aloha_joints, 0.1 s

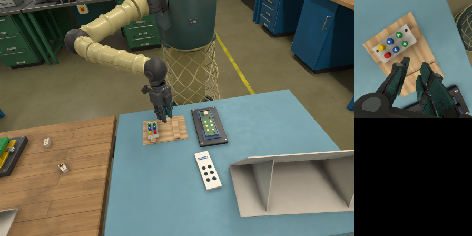R joints 82 50 93 101 -96 -88 9, 763 -252 76, 1 0 -100, -66 75 0, 25. Torso joints 684. Base. Camera 1464 -232 713, -72 3 -69, 14 99 -10
[1.436, 0.879, 1.627, 1.759, -1.668, -1.534, 0.156, 0.22, 0.684, 0.000, 0.000, 0.000]

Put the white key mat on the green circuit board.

[1.429, 0.916, 1.636, 1.752, -1.670, -1.534, 0.477, 0.22, 0.684, 0.000, 0.000, 0.000]
